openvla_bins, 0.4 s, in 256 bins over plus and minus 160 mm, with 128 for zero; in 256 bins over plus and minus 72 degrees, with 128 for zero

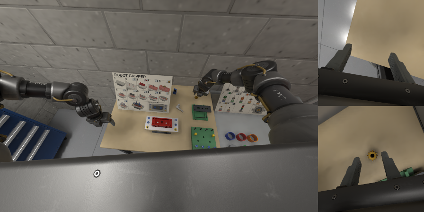R 328 -99 908, 12 19 97, 94 30 -17, 42. L -329 115 679, 0 51 86, 100 -6 3, 76. Base. Camera 793, 0 -51 -86

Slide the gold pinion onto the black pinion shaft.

129 135 143 128 126 125 98 128 128 128 128 128 128 176 128 128 128
